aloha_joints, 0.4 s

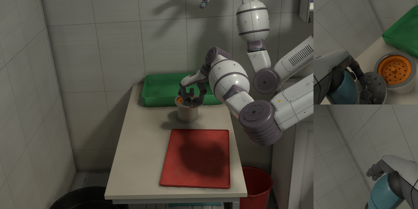R joints 52 -2 25 126 14 -90 40, 704 -336 536, 74 52 -42, 66 -70 28, 119, tips 21 -14 152, 30 130 154, 6 130 155. L joints 69 21 -72 101 26 -86 66, 696 -86 129, 3 2 -100, -100 7 -3, 2, tips 24 -41 133, 28 -72 135, 9 -56 78. Torso joints 554. Camera 479 1486 947, 21 -86 -46, -98 -20 -7
[1.199, 0.360, -1.254, 1.756, 0.451, -1.500, 1.156, 0.02, 0.024, -0.041, 0.133, 0.028, -0.072, 0.135, 0.009, -0.056, 0.078, 0.910, -0.029, 0.443, 2.208, 0.243, -1.578, 0.695, 1.00, 0.021, -0.014, 0.152, 0.030, 0.130, 0.154, 0.006, 0.130, 0.155, 0.554]

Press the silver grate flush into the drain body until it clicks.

[1.234, 0.213, -1.275, 1.559, 0.472, -1.381, 1.059, 0.00, 0.025, -0.050, 0.129, 0.029, -0.063, 0.131, 0.009, -0.056, 0.078, 0.908, -0.030, 0.443, 2.208, 0.244, -1.578, 0.695, 1.00, 0.021, -0.014, 0.152, 0.030, 0.130, 0.154, 0.006, 0.130, 0.155, 0.554]
